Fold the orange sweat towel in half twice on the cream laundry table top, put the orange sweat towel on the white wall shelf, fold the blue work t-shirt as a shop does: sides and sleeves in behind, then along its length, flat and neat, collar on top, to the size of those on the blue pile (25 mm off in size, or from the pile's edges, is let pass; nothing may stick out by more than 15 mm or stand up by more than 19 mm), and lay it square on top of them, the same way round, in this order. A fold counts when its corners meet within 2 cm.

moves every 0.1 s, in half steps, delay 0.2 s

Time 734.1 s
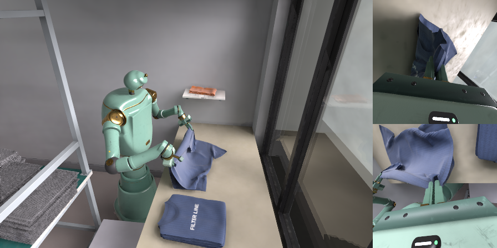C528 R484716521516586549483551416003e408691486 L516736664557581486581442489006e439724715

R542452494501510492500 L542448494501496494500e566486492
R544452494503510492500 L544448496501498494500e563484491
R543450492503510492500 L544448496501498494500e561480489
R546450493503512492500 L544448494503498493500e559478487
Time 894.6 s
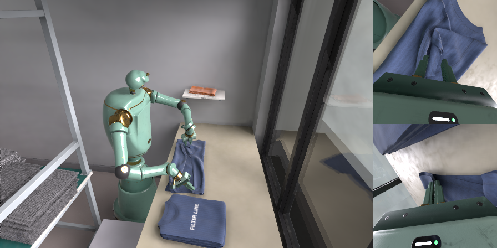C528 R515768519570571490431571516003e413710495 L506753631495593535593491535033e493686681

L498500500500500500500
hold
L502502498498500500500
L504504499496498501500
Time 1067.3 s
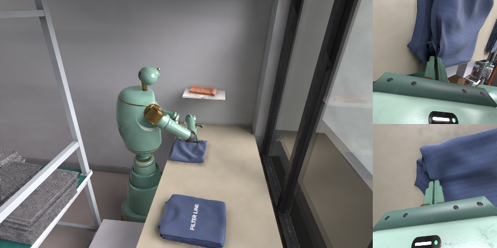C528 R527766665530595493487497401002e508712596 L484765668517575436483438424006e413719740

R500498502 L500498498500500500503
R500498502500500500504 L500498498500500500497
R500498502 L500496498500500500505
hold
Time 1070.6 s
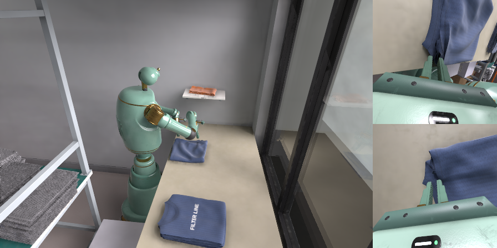C528 R529760669529595493487497401016e509709601 L485762679517576438485440422015e411714746

R508490501499502506506 L498486500512488510503
R510490499499502506500 L498484498514484514500
R512492498499504506506 L500484498514482516504
R514492498499504508500 L497486496514480516500
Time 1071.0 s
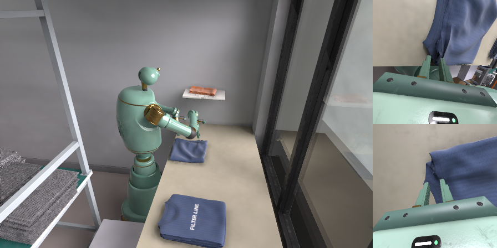C528 R531758669525596492485496401026e510708601 L485760679517582446497445416022e414713747

R514492500499504508506 L497488496514480516503
R512492500499504508500 L497490496514482516500
R514494498499504508505 L497492494514482516505
R514498496499504508500 L497494492514480514500
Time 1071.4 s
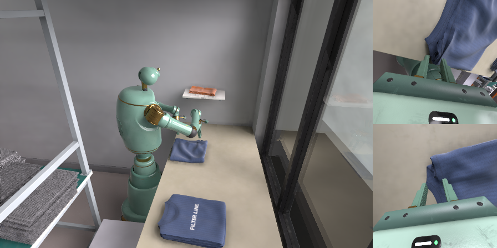C528 R534757669519598491482494402038e511705603 L484757678513589457516455412029e420711747

R514498496499502506504 L497496492514478512506
R514498498497502507500 L499496492513476508500
R514498498497504507505 L499498490511474506506
R512500498499502508500 L498498486511474508500
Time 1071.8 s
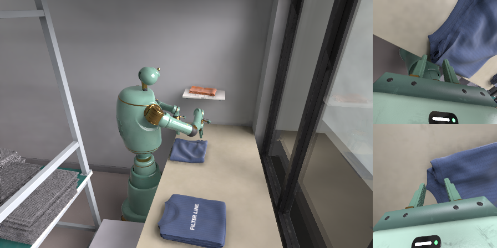C528 R538757668512599488480491402052e512704604 L484756676512595470536468413046e426710745

R514500496499502508505 L496498484513476508506e529506480
R516502496497504507500 L497498482513476506500
R514502496497504507503 L495500480513476506505
R512502496499502506500 L495498482511478506500
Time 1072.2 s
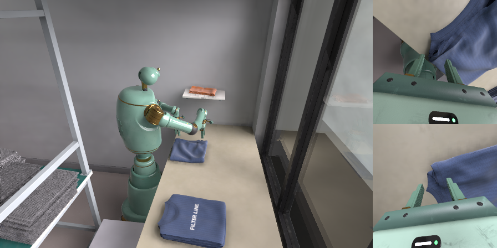C528 R540757668507599487478489403057e512701607 L483756673511597480552477418052e432711741

R512502496499502504500 L498498484509480507500
R508500497499502504500 L496500488507484505500
R504500499 L497500492507490503500
R502500500
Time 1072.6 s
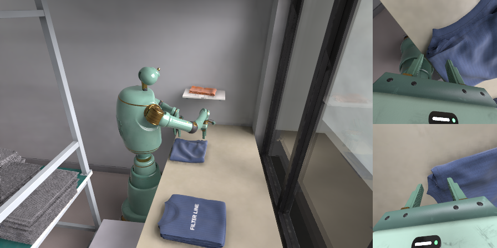C528 R543758667502599485477486404060e512700609 L483756670510599488564485425057e439710737

R500500500500500500503
hold
R500498500
hold
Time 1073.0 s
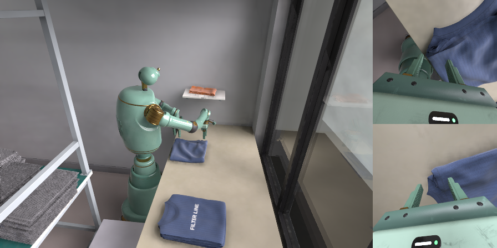C528 R543758667502599485477486404063e512700609 L483756670509599490566486426057e440710737

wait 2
L498500500
R500502500500500500497 L499502504500500500503
R500504500500500500497 L497506507
R502504500 L497510508
R502506498 L495512509
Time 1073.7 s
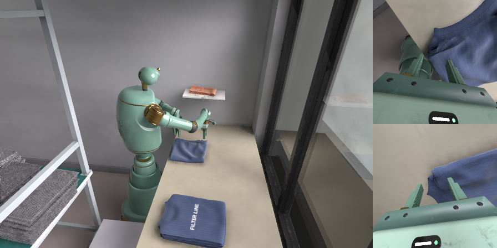C528 R543758667502599485477486404060e512700610 L483757670509599490566486426060e439710737

R502506498502500500500 L495512509
R502508498 L497512507
R500510500 L499514504
R500514500 L498516500
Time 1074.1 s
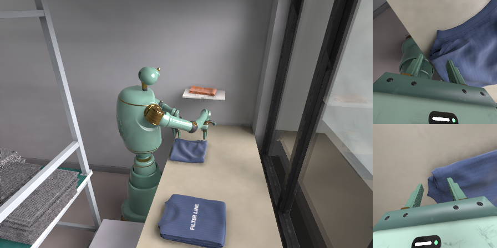C528 R544760667502599486477487404060e512700609 L482759672509599490566486426060e436711738

R500514500 L498516500
R500514500 L500514498
R498516500 L499514496
R498516500 L499514492
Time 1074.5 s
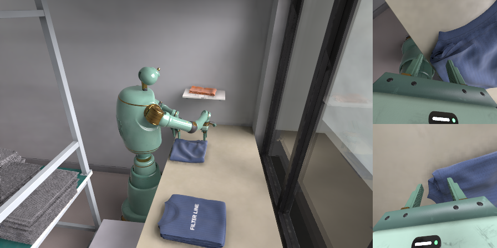C528 R544763667502599486478487403060e511701610 L482763673509599490566487426060e435713737

R500514498 L499514492
R500512498 L499514490
R500512500 L499514490
R498512500 L497512492
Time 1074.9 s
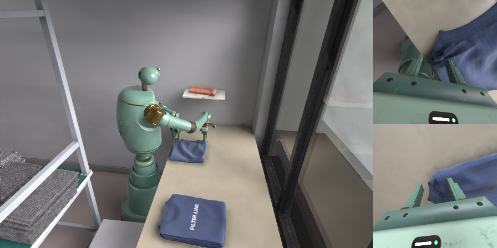C528 R544766667502599486478487403060e510702611 L482766671509599490566487426060e435715736

R498510500 L497510496
R500508500 L500508498
R500506500 L500506498
hold
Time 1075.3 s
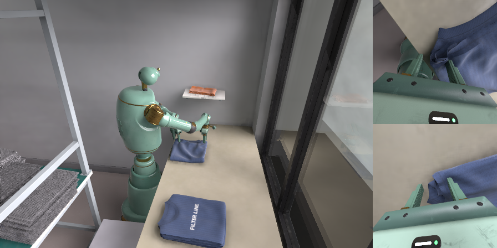C528 R544769667502599486478486403060e509702612 L481769670509599490566487426060e434716734

hold
hold
hold
R498500500500496500500 L500500502
R496502501500492500500 L500502502502502500500
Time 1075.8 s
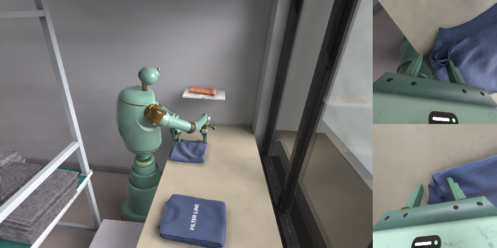C528 R544769667502599486478487403060e509702612 L481769670509599490566486426060e434716734

R496504501500490500500 L503502504502504500500
R496504499500490502500 L503502504500506500500
R496502501502490502500 L503502504
R496502501502490502500 L503502504500504502500
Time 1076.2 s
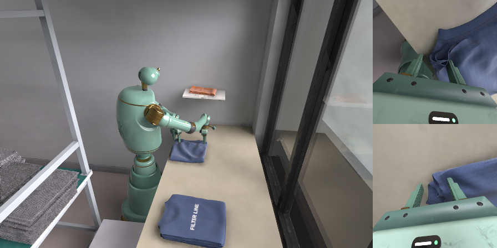C528 R543770667502599486484486402060e509703612 L482770670509599490564487424060e434716735

R496502501500494500500
L500500500500502500500
hold
hold
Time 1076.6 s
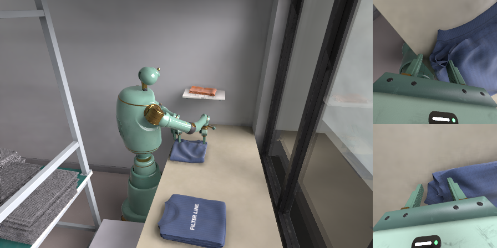C528 R543770667502599486489487401060e509703611 L482770671508599490562487423060e434716735

hold
L500502500
L498504500
L498504500
L500504500
L500504500
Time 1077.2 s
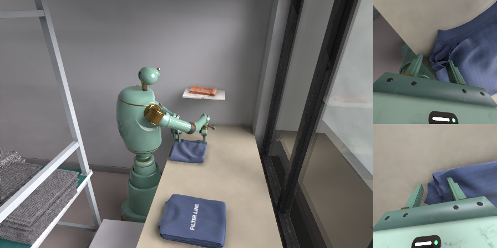C528 R543770667502599486489487401060e509703611 L482771671508599490562487423060e434716735

hold
L500504500
hold
L500506500
hold
L500504500
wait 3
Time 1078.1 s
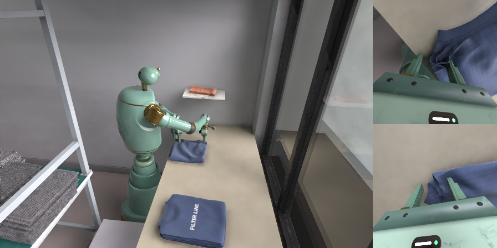C528 R542770667502599486489487401060e509703611 L482771671508599490562487423060e434716734

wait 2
R500504498
hold
R500506500
hold
R500504500
hold
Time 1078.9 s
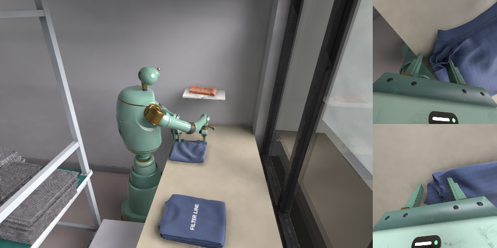C528 R542771667502599486489487402060e508703611 L482771671508599490562487423060e434716734

hold
R500504500
R500506500
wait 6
L500506500500500500496
L502506498498498498500
L503504495498498498494
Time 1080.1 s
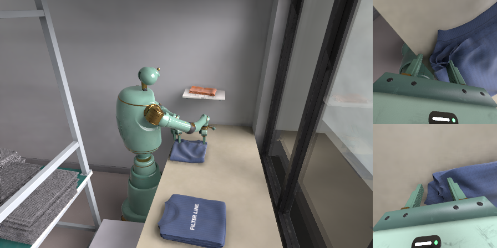C528 R543771667502599486489487402060e508703612 L482771671508599490562487423060e434716735

L503506495498500498500
L503504495498500498495
L505504493495500497500
L505504493495500497495
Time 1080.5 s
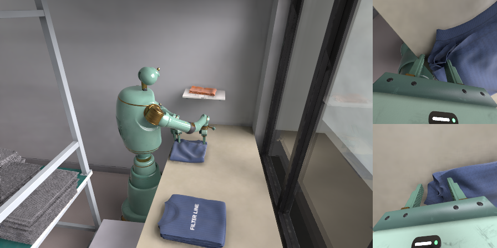C528 R543771667503599486489487402060e508703612 L482771670510599488562485423046e433717734

L505506493495500497500
L505504493495500497492
L507504493495500497500
L505504495495500497496
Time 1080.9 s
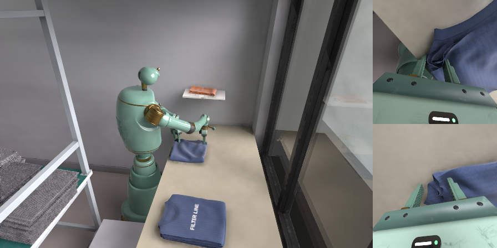C528 R543771667503599486489487402060e508703612 L483771669512598486562482424034e432717735

L505504495493500495500
L503504495493500495500
hold
hold
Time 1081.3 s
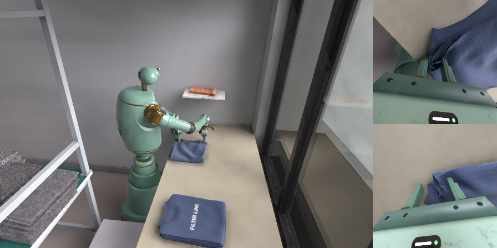C528 R543771667503599486489487402060e508703612 L484771668514597482561477424031e431717735

L503506495498500500497
hold
L503504495500500500495
L505504495498500498500
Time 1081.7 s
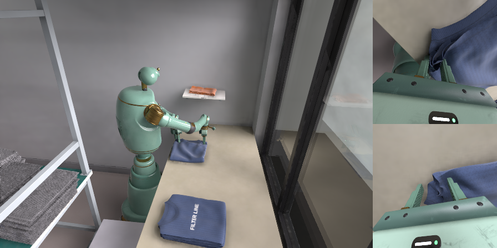C528 R543771667503599486489487402060e508703612 L484771668515597481561476424028e431717735

L505504495495500497496
L504504497493500495500
L502504498491500493496
L503506495491500491500
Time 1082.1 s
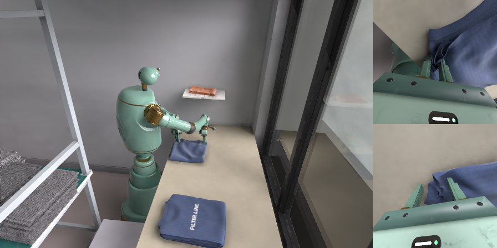C528 R543771667502599486489487402060e508703612 L485771667516596479561474425020e430718735

L503506495491500491494
L505504495491500493500
L505504495495500497495
L504504497
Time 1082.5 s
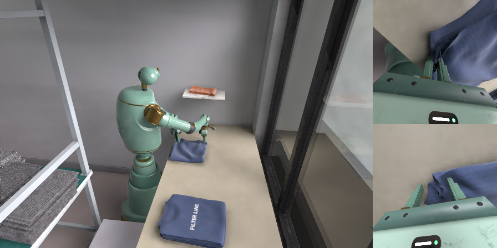C528 R543771667503599486489487402060e508703612 L485771667522594473559465427012e426719737

hold
hold
L500506500
hold
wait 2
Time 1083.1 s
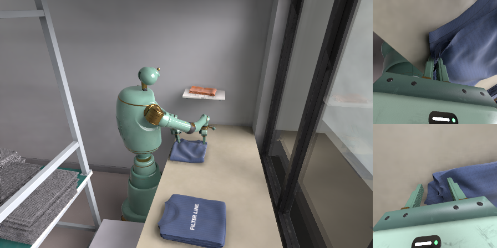C528 R543771667502599486489487402060e508703612 L486771666523593471558463428009e425719737

hold
L500506500
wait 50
R500504498500500502495
R499506496
R499504494500498502495
R499506492
R499506494498500500494
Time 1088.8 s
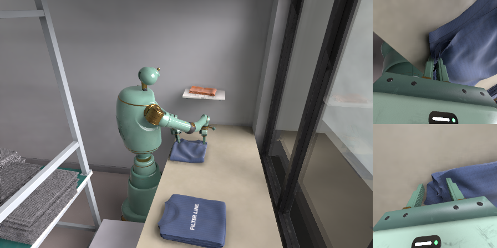C528 R542771667502599486489486402050e509703611 L486771666523593471558463428009e425719737

R499506492496500501500
R499506494496500501495
R501506492496500501500
R499506492496500501494
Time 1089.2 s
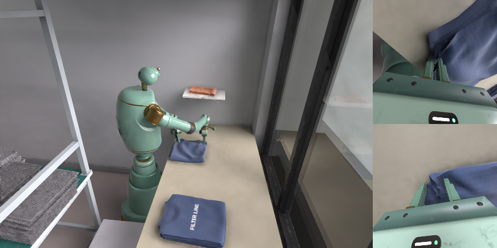C528 R542771666501599484490484402040e508703612 L486771666523593471558463428009e425719737

R499506492496500501500
R499506492494500501495
R499506492494500501500
R499506494494500501500
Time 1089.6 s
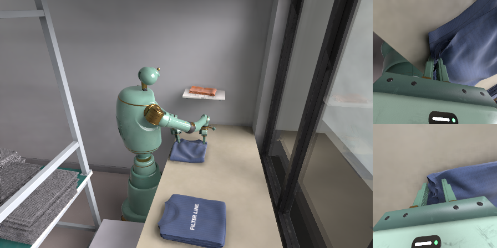C528 R542771664501598480490480402030e508702613 L486771666523593471558463428009e425719737

hold
hold
R499506494500500500497
R501506494498500500500
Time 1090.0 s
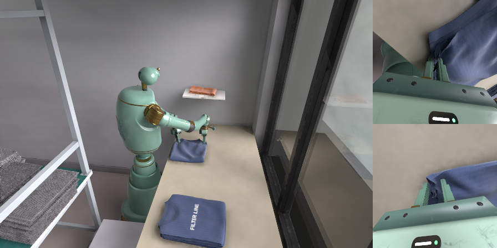C528 R542771664500597477490477403030e507702615 L486771666523593471558463428009e425719737

R501506494496502499494
R501506492494502499500
R499506492492500501495
R499506492490500501500
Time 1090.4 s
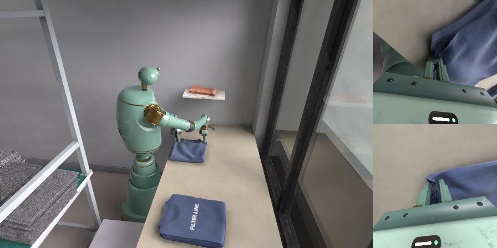C528 R542771663501597475489476404023e507701616 L486771666523593471558463428009e425719737

R499506492488500502495
R499506490488500502500
R499504492490500499494
R499504490492500499500
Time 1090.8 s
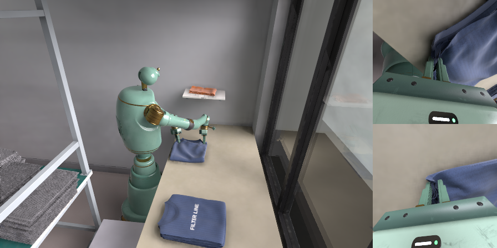C528 R542771662500595468490468406016e505698622 L486771666523593471558463428009e425719737

R499504492496500501494
hold
hold
hold
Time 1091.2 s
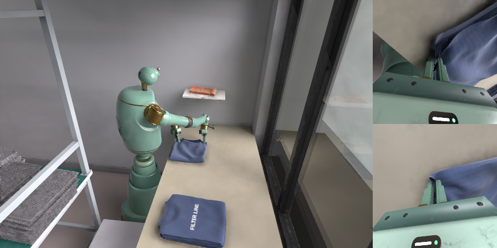C528 R542771661500593464489464407008e504697624 L486771666523593471558463428009e425719737

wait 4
R501504496
hold
hold
hold
R499502496502500500500 L500504500
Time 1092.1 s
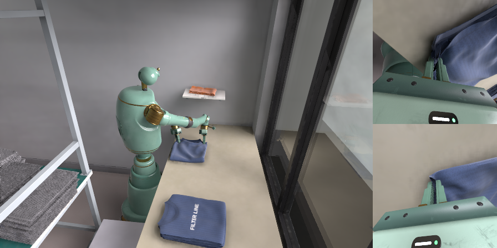C528 R542771661499593464490464407008e504697624 L486771666523593471558463428009e425719737

R501498496 L500500500504500501500
R501494496504500499500 L502494500506500501500
R500490498506498499500 L502490498506500501500
R499486496508498499500 L500484498508502501500
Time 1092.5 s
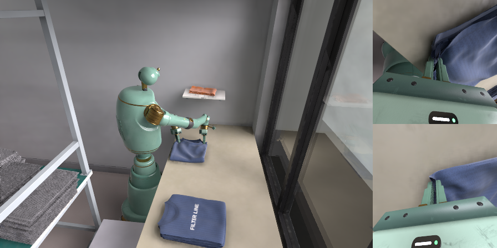C528 R542770661500594465490466407008e505699620 L486770666523594473558465427009e426719736

R501482494508500499500 L497480496510502501500
R499480494508500501500 L499480496510502501500
R499480494506500501500 L501480496510502499500
R499480494506500499500 L499480494508502499500
